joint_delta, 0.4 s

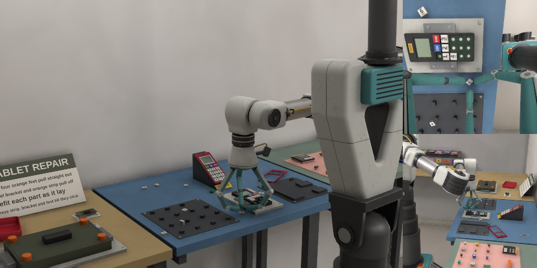R joints 72 33 -91 131 68 -93 -47, 403 -19 -8, 0 0 -100, -82 57 0, 21, tips 0 -17 168, 15 8 167, -15 8 168. Torso joints 321. Base. Camera -651 942 608, 76 -59 -26, -62 -79 -1

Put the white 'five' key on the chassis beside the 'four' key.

R491499492493486507497501t500500500i500500500m500500500 B500500500
